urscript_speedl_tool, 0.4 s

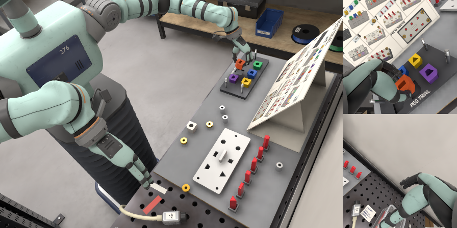R -174 499 255, 0 100 0, 76 0 -65, 81, tips 13 -10 103, 18 89 104, 3 89 105. L 160 787 867, -14 99 -2, -81 -10 57, 29, tips 13 -19 104, 17 -60 105, 3 -61 105. Base. Camera 866, -14 78 62, 98 18 0

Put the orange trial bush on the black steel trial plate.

speedl(in_tool([0.000, 0.000, 0.000, 0.00, 0.00, 0.00]), a=5) # right
rq_move(0) # right
set_thumb([0.000, 0.000, 0.000]) # right
set_index([0.000, 0.000, 0.000]) # right
set_middle([0.000, 0.000, 0.000]) # right
speedl(in_tool([-0.002, -0.003, 0.036, 0.00, 0.00, 0.00]), a=5) # left
rq_move(210) # left
set_thumb([0.000, 0.000, 0.000]) # left
set_index([0.000, 0.000, 0.000]) # left
set_middle([0.000, 0.000, 0.000]) # left
set_base([0.000, 0.000, 0.000])
